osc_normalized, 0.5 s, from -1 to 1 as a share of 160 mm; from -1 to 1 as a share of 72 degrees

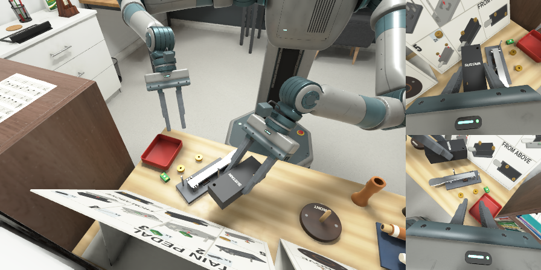R 589 -365 113, 54 27 -80, 45 -89 0, 35. L 724 -148 90, 50 -41 -77, -63 -78 1, 59. Base. Camera 1035 -145 590, -65 -19 -73, -25 97 -3

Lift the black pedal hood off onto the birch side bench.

[-0.001, -0.002, -0.001, 0.000, 0.000, 0.000, 0.45, -0.005, 0.009, -0.274, 0.002, -0.007, -0.002, 0.23, 0.000, 0.000, 0.000]
